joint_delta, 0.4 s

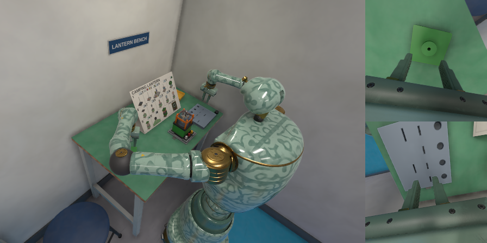R joints 84 55 -79 88 117 -109 -34, 523 -354 145, 0 0 -100, 98 20 0, 26. L joints 85 50 -89 90 112 -98 30, 518 294 96, -1 -1 -100, 65 76 -1, 56. Torso joints 323. Base. Camera -41 649 923, 43 -60 -67, -68 -70 20

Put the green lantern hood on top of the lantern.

L437486502456431569459500 B500500500
